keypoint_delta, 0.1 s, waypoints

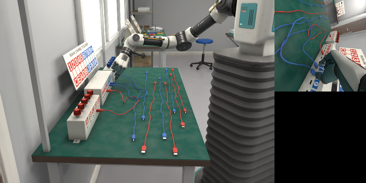R -128 425 1394, -51 86 4, -1 4 -100, 10, tips 15 29 124, 15 66 126, 6 44 74, -10 40 66, -21 39 60. Base. Camera 507, 0 35 94, 100 1 0

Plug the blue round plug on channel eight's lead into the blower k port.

R505485484523510507517510517t499500500i500498499m500500500r500500500l500500500 B500500500
